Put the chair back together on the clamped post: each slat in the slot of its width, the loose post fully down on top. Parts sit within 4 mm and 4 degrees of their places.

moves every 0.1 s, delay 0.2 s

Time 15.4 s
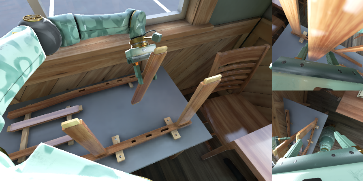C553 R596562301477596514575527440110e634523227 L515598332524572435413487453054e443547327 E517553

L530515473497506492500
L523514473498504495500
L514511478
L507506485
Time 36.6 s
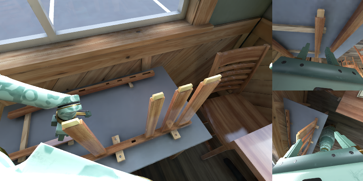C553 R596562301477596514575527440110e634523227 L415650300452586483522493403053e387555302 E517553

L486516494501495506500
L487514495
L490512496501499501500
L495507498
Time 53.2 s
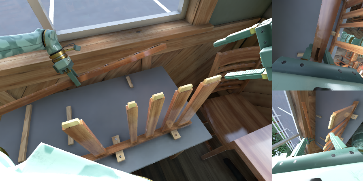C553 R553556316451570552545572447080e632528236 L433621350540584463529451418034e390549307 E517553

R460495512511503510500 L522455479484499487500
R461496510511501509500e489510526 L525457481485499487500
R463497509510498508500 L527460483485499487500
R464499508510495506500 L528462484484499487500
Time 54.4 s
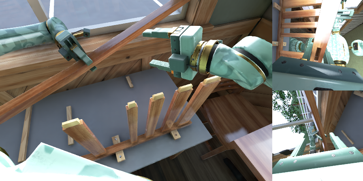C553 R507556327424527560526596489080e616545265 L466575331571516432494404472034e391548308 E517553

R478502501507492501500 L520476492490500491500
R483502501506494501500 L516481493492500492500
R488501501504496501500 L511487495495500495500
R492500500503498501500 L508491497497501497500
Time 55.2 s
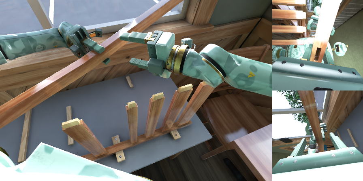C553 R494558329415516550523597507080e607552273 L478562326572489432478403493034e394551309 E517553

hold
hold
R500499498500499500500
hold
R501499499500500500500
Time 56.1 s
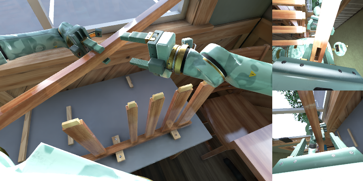C553 R494557329415516549523597507080e607551273 L478562326573488432478403493034e394551309 E517553

R488502506
R479504512
R473505515
R472505515e471515515
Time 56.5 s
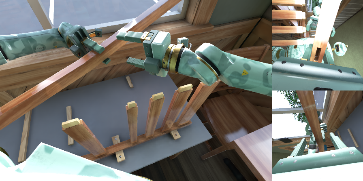C553 R490558331414516549523597507080e605552274 L478562326573488432478403493034e394551309 E517553

R475504513500501500500e473516512
R480503511e478511509
R484502509
R489501506
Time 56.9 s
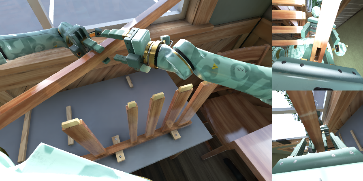C553 R479560337415516549523597507080e594556280 L478561326573488432478403493034e393551309 E517553

R493501503
R497500501
hold
hold
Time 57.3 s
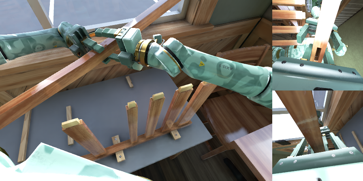C553 R475561340415516550523597507080e588557283 L478561326573488432478403493034e393551309 E517553

R500499499500500500460
R500499499500500500460
R500499499501500500460
R500500499501500500460
R500500499500500500461
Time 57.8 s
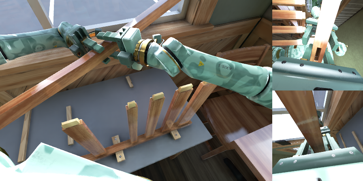C553 R475561340415516550523597507042e588557283 L478561326573488432478403493034e393551309 E517553

hold
hold
hold
L500499499501500500540
L500499499501500500540
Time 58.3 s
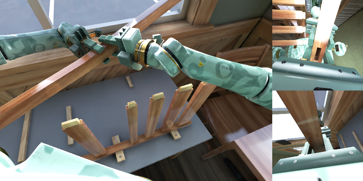C553 R475561340415516550522597507034e588558283 L478561326572488432477403493034e394551309 E517553

L500500499500500500540
L500500499500500500526
hold
hold
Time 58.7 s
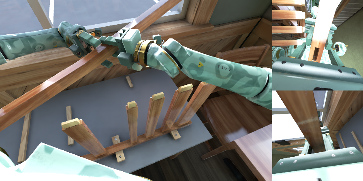C553 R475562340415517550523597507034e588558283 L478561326572488432477403493088e393551309 E517553

L498500500
L496500503
L491501508
L486501512
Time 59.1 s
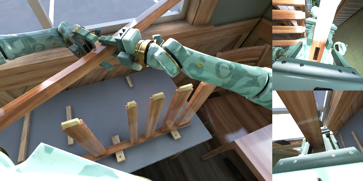C553 R475561340415516550523597507034e588558283 L478561327572488432477403493100e393551309 E517553

R500498498499500500500 L482499515
R500499498498500499500 L480495516
R500501498496501498500 L479488515
R500502498494503497500 L479481513
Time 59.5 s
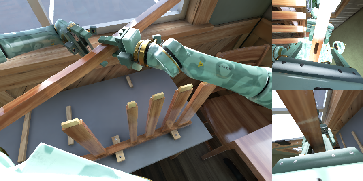C553 R475561340415517550523597506034e588558283 L471561332573488432477403493100e394551310 E517553

R499503495491503497500 L482472509
R499505494489503496500 L486464504
R499506494487504494500 L490460499e492482495
R499507494485505493500 L494459496
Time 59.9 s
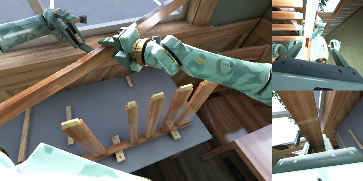C553 R474563339418526550527596495034e587555284 L463552338573488432477403493100e394549310 E517553

R498507492484504493500 L495462495
R499508492484505492500 L496468495
R499507493484506492500 L498476496
R498507491483505493500 L499484497
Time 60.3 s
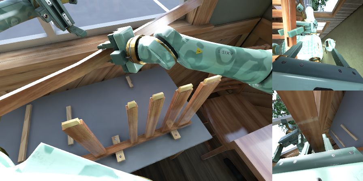C553 R474567337425545548535589472034e584548286 L460536337572489432478403493100e391542308 E517553

R499506489483504493500 L499490498
R499504486484505493500
R497502481484505493500
R496500477484505493500
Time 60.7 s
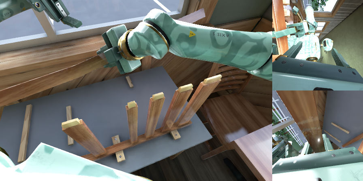C553 R473571333434564540540575447034e579540289 L460530336572489432478403493100e390540308 E517553

R495497473484504493500
R495496469483504493500
R495495465483504493500
R495493464484504493500
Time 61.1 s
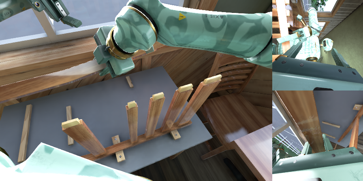C553 R471571323445578528541556428034e573533290 L460531336572488432478403493100e390540308 E517553

R494492464484504493500
R493493463483504494500
R494494463483504494500
R495493466485504494500
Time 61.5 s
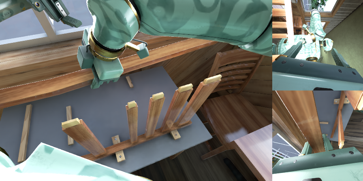C553 R469569309455589512540532414034e566526291 L460531336572488432477403493100e390540308 E517553

R496494469487503495500
R497496471488502496500
R499498476491502497500
R500500481494502498500
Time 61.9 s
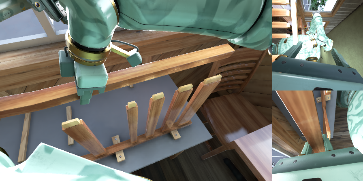C553 R467568295464593495536509407034e560523291 L460531336572488432477403493100e390540308 E517553

R502501485496501499500
R502501490
R502500494
R501500496
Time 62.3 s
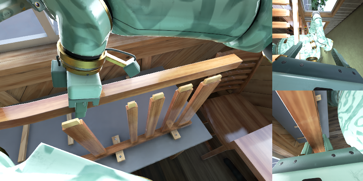C553 R467568287466593488533500406034e558524291 L460531336572488432477403493100e390540308 E517553

R501500498
R501499499
hold
hold
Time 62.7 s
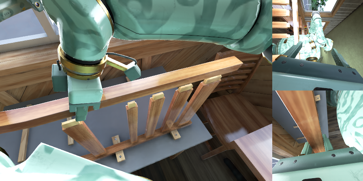C553 R467569286466593488534500406034e558524291 L460531336572488432477403493100e390540308 E517553

hold
hold
R500497499
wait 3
R500503499
R500508499
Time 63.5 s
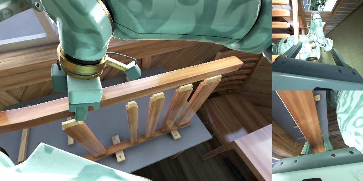C553 R467569286466593488534500406034e558524291 L460531336572488432477403493100e390540308 E517553

R499512498
R499512498
R500510499
R501506499
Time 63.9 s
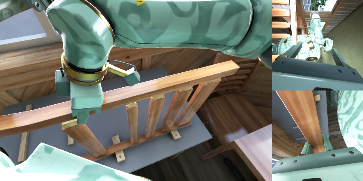C553 R467573286466593488533500406034e558526291 L460531336572488432478403493100e390540308 E517553

R501504499
R501504498
R501505498
R501505498
